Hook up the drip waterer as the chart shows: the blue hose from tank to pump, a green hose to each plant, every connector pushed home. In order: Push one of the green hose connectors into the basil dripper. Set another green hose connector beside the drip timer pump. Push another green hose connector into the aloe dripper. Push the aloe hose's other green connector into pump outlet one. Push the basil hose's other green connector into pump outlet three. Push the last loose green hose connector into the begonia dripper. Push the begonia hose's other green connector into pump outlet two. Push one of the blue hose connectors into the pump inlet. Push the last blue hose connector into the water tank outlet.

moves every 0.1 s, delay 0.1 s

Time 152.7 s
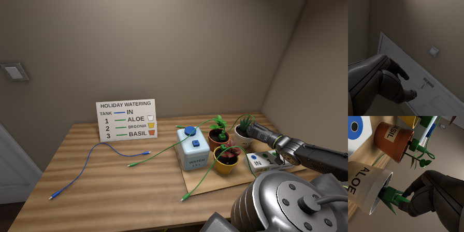C537 R591619386520528594403491523001t511530604i513550605m506538553r491536547l482535542e611566280 L379593274442553562523583450014t513479605i513442605m506463562r492467555l482466549e441628182 E454537

hold
R503507501
R503508501
Rt509525488
hold
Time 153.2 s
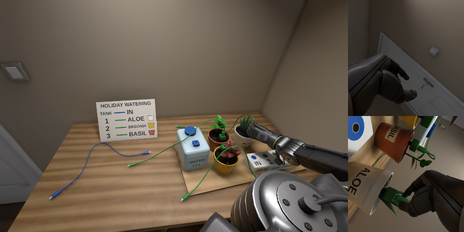C537 R591620386520528594403491523001t510530604i513550605m506538553r491536547l482535542e611566280 L379593274442553562523583450014t513479605i513442605m506463562r492467555l482466549e441628182 E454537

hold
hold
R503504501
hold
R502504501499501499500t509521491i505476488
R502502500498501496500t509517493i504479490
